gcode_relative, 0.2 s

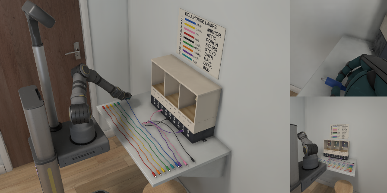R 480 364 29, 2 55 -83, 100 -5 -1, 1, tips 14 29 89, 17 48 91, 5 36 57. Base. Camera -234 -1272 1189, 40 74 -54, 88 -47 0

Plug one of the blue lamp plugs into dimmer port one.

G91 G1 X4.3 Y-4.3 Z34.4 A0.2 B0.8 C-7.8 S0.0
M100 (middle) 0.0 0.0 -2.6
